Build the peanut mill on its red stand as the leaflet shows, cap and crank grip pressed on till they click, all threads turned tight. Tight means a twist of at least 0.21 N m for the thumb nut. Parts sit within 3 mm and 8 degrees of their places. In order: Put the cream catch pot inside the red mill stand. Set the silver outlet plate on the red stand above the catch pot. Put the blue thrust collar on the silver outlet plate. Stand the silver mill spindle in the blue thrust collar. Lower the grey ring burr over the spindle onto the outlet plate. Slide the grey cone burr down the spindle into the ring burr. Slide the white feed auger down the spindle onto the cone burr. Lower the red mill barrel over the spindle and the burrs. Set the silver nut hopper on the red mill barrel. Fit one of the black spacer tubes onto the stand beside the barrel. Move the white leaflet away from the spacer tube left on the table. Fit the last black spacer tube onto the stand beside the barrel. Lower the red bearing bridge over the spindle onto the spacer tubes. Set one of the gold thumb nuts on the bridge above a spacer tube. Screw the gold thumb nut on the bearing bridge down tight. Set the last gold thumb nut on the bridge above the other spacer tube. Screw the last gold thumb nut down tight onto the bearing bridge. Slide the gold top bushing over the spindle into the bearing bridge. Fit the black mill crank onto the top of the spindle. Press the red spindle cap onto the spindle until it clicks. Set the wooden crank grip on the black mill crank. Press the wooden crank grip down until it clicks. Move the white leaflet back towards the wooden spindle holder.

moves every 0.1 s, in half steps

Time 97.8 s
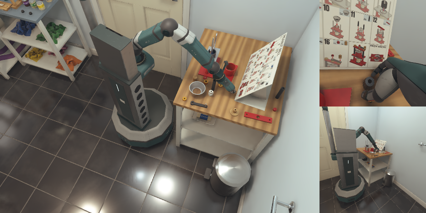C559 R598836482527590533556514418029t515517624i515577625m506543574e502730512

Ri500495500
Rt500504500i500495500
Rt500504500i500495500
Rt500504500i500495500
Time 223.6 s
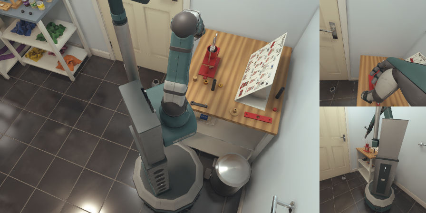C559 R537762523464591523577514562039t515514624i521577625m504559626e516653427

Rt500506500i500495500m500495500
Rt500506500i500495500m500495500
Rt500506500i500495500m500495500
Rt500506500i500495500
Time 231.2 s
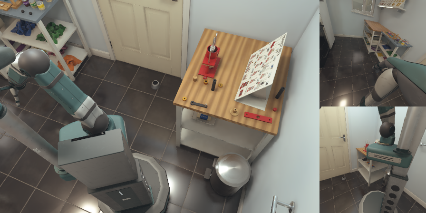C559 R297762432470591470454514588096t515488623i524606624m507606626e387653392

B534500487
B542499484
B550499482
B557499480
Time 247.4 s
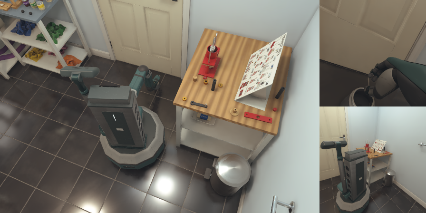C559 R465999635494586551561463570024t515528624i524566625m506566625e446889569

R502516501
R500508500
R500508500
hold
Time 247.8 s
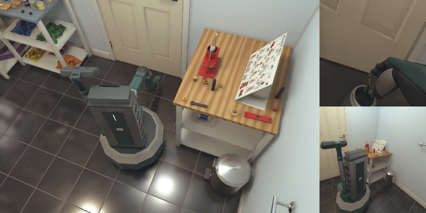C559 R465999636494586551561462570024t515528624i524566625m506566625e447892569

hold
hold
R502514504497498498500
R505528506492498497500
R507534507494498498500
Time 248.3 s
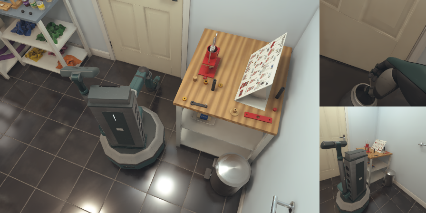C559 R466999636495587549560464571024t515528624i524566625m506566625e447894569

R507528510
R507526510498500499500
R509524509
R507514505
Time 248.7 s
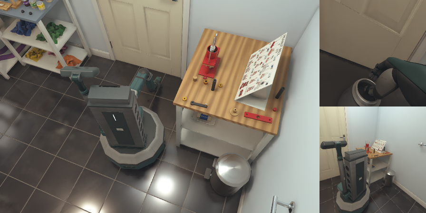C559 R467999638495588548560464572024t515528624i524566625m506566625e447900569

hold
hold
R500500500t500504500i500496500m500496500
hold
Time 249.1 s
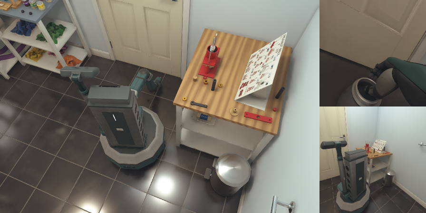C559 R468999638495588548560464572020t515529624i524565625m506564625e447901569

Rt500504500i500495500m500495500
Rt500503500i500495500m500495500
Rt500503500i500495500m500495500
Rt500503500i500495500m500495500
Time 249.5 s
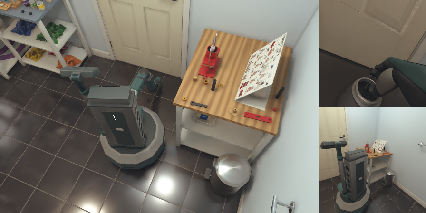C559 R468999638495588548560464572010t515533624i524559625m506558625e447901569

Rt500504500i500495500m500495500
Ri500495500m500495500
Rt500504500i500495500m500500499
Rt500504500i500495500m500501500
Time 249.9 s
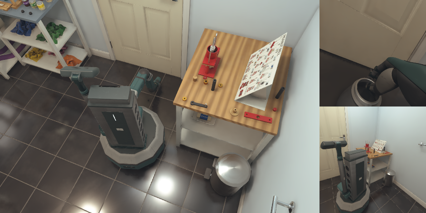C559 R468999638495588548560464572003t516537624i524554626m507555625e447901569

Rt500504499i499497499m500497499
Rt501515494i498492496m499490496
Rt503526488i496486493m499485493
Rt504529486i496486493m499486493
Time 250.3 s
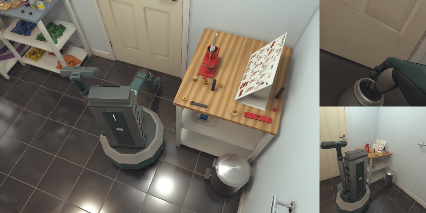C559 R468999638495588548560464572000t515540623i523551625m509552624e447901569

Rt504528486i497487494m497486493
Ri498486494
Rm496486492
Rm496485492
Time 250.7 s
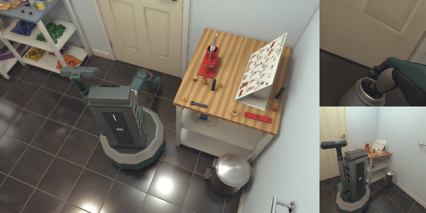C559 R468999638496588548560464572000t516541623i527550625m508553625e447901569

Ri494489494
hold
hold
hold
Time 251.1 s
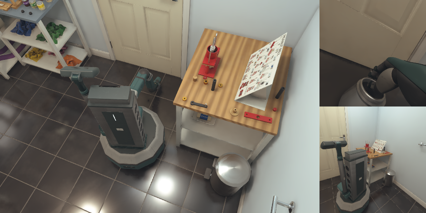C559 R468999638495588548560464572000t514541623i525550624m505553625e447901569

hold
Rt506526487i495487494m500484491
hold
hold
R500484500
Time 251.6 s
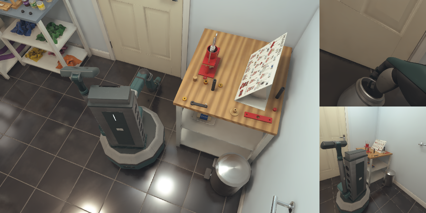C559 R468999638496588548560464572000t514541623i520552625m504552625e447901569

R500464500
R502452501i500484493m500486492
R500454500
R500466500
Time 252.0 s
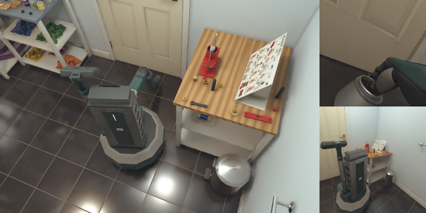C559 R468999638496588548560464572000t516541623i520552625m507551624e447893569

R499478502
R500490500
R499492502
hold
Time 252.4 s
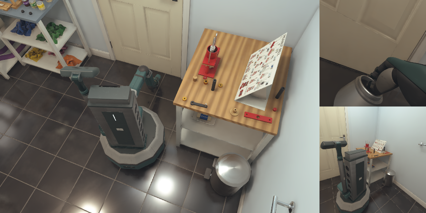C559 R468999638496588548560464572000t516541623i521552625m507551624e447890568

Rt503526487
hold
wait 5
R497484500499496494500
R497474500496492488500
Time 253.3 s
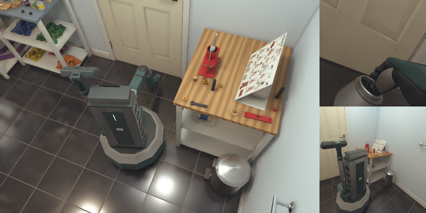C559 R468999638497588547558463573000t516541623i521552625m507551624e447889568

R496478499493486478500
R494494498491482471500t502526487m497486491
R491502496490480469500
R491502496490480469500
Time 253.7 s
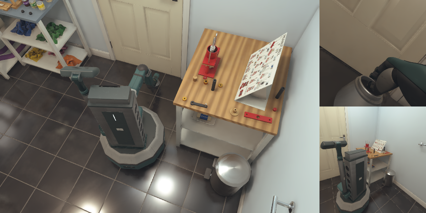C559 R467999638509590542540458581000t515541623i521552625m507550624e446886569

R492502497490480469500
R492502497492480467500
R492504497492480467500
R492504497492480467500
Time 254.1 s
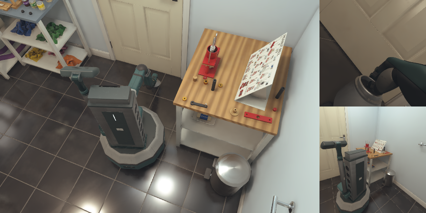C559 R466999637525589539518456588000t516541623i521552625m507550624e444887569

R492504497492480467500
R491504496492480467500
R491504496492480467500t501526488
R492504497492480467500
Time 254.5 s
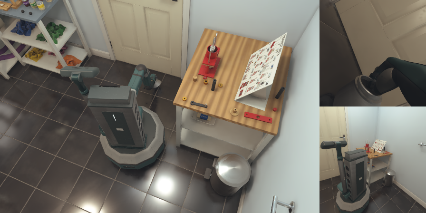C559 R465999636538584538498460591000t515541623i521552625m507550624e443888570

R493504495492480467500
R493504495492482467500
R492506494492482467500
R492506494493482465500
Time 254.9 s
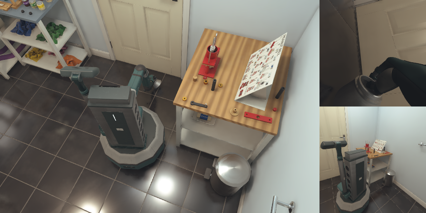C559 R464999635554574540474470592000t515540623i521552625m507550624e441889570

R492506494493482465500
R493506495493482465500
R493506495493482465500
R493506495491482464500
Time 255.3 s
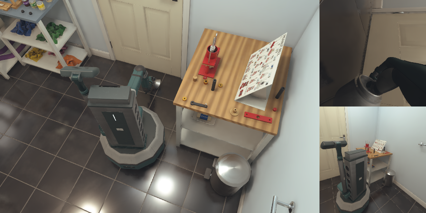C559 R463999634565561544456483588000t515541623i521553625m507550624e440892571

R495506494493482465500
R495506494493484465500
R495506494493484465500
R495506497493484465500t500526487m498487492
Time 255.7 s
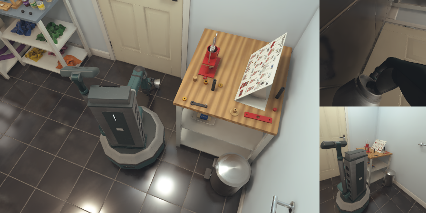C559 R462999633573546550444500583000t516540623i521553625m507550624e438894572

R496508495494484464500
R495508494494484464500
R495506494494484464500
R497508493493486465500
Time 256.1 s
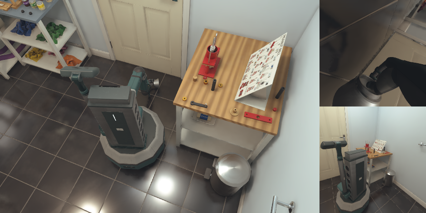C559 R461999632577529557437519575000t515541623i521553625m506550624e437898572

R499514494495488469500t499525488i499483492m499488493
R498518496496490475500
R498518496496494485500
R500512500
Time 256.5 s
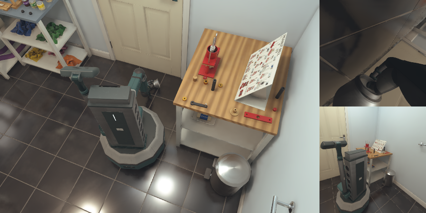C559 R461999632577520561436531571000t515541623i521553625m505550624e437903572

R500510500
R500506500m500489494
R500502500
hold
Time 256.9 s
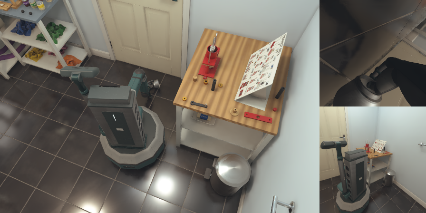C559 R461999632577520561436531571000t514541623i520553625m503549624e437904572

Rt499525488m502492495
hold
R500500500
R500508500m500488493
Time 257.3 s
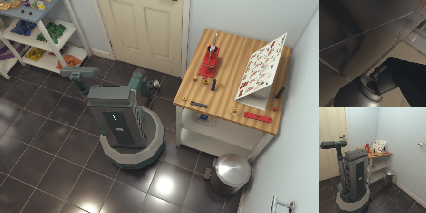C559 R461999632577520561436531571000t515541623i521553625m506550624e437904572

R500518500
R500522500
R500520500t499525488m503492496
R500512500
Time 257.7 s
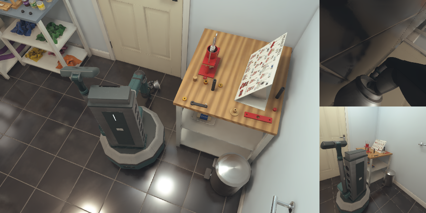C559 R461999632577520561436531571000t514541623i520553625m504550624e437908572

R500506497
Rt498524488m499488493
Rm498487492
R500500500t498519492i499486494m498489494
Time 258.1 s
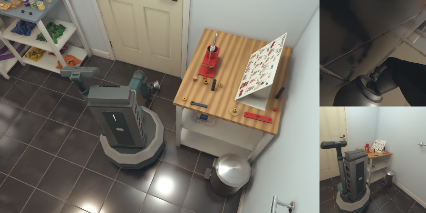C559 R461999632577520561436531571000t515540623i521552625m508550624e437909571

R500502500t499507498i500496499m498496498
R500504500t500499500i500501500m500501500
R500504500t499498499i500504500m499503500
Rt499496500i500505500m500505500
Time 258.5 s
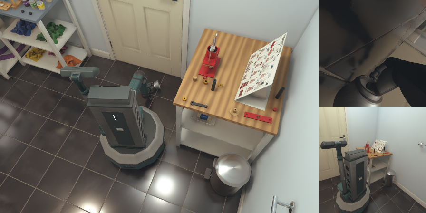C559 R461999632577520561436531571000t515538624i521554626m508552625e437910571

Rt499490500i500512500m500514500
Rt500488501i501510500
Rt500488501i502506500m500508501
Rt500492501m499502501
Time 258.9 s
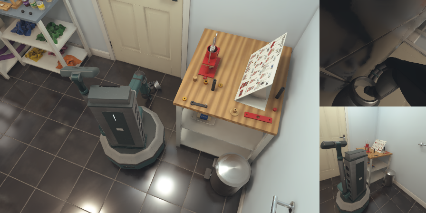C559 R461999632577520561436531571025t515525624i522564625m508565625e437910571

Rt500495500i502500500
R497500500m499499500
R492502501500498500500t500499500
R486504500t500501500
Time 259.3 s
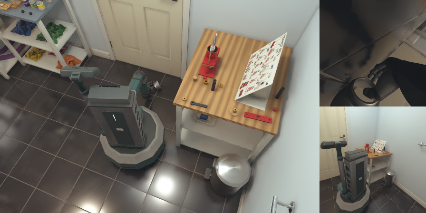C559 R460999632577520561436531570027t515522624i524564625m506564626e436910571

R481504496500496500500t500503500
R480504493500496500500t500503500
R480502493500496500500t500503500
R477500494500496500500t499503500
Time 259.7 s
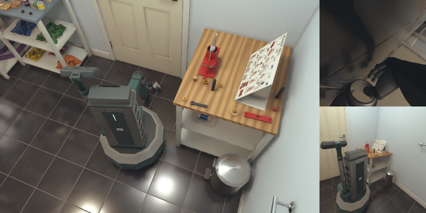C559 R456999631575520563434531569024t516526624i524564625m506564626e434911572

R473496493500494500500t499503500
R470494491500494500500
R470490491500494500500
R473482493500494500500
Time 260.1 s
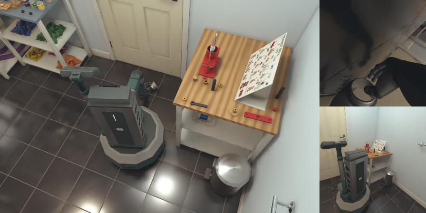C559 R451999629573520566432531566021t515528624i524564625m506564626e431909573

R479468495
R485456497
R488452499500498500500
R493464500
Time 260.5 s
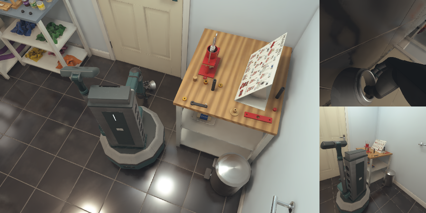C559 R447999629571520567430531564021t516528624i524565625m506564626e429901574

R497486500
R500504500t498499500
R500508500
R500506500i500499500
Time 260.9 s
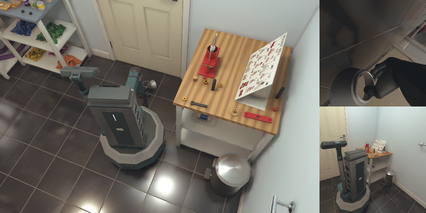C559 R446999629571520568430531564022t516528624i524565625m506564626e429900574

hold
hold
hold
hold
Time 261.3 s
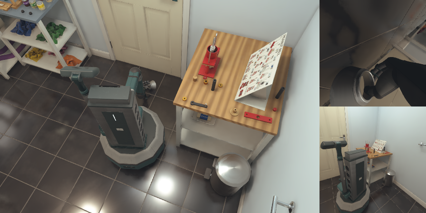C559 R446999629571520568430531564022t515528624i524564626m506564626e429901574

hold
Rt498499500
hold
hold
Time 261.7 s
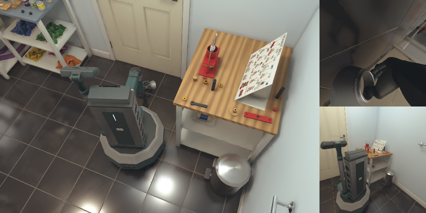C559 R446999629571520568430531564022t515527624i524564626m506564626e429901574

Rt498500500
Rt498497500i500502500m500503500
R494498498500500503500t498494500i500505500m500505500
R486498495501500506500t498495500i500504500m500503500
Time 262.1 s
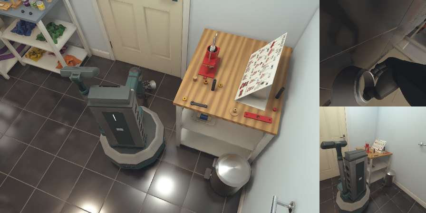C559 R446999628571521568430530565029t514524625i524567626m506568626e429901574

R479498492501500508500t498490499i500508500m500507500
R477498491501500508500t499490499
R479498492501500508500t499491499
R479500492501500508500t500493500i500503500m500503500
